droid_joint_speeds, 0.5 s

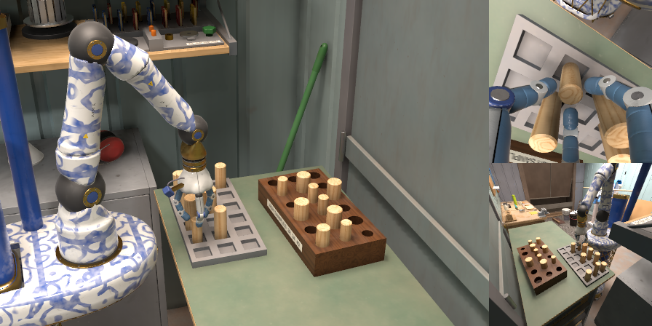R joints -22 6 -17 139 3 36 -82, 343 28 87, -1 0 -100, 8 100 0, 36, tips 0 -25 146, 22 13 147, -22 13 147. Torso joints 590. Base. Camera -35 -1300 989, 32 82 -48, 93 -36 0

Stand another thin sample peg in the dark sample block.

[0.02, 0.10, 0.02, 0.03, 0.06, -0.12, -0.05, 0.93, 0.000, 0.009, 0.000, -0.014, -0.009, 0.000, 0.014, -0.007, 0.000, 0.000, 0.000, 0.000, 0.000]
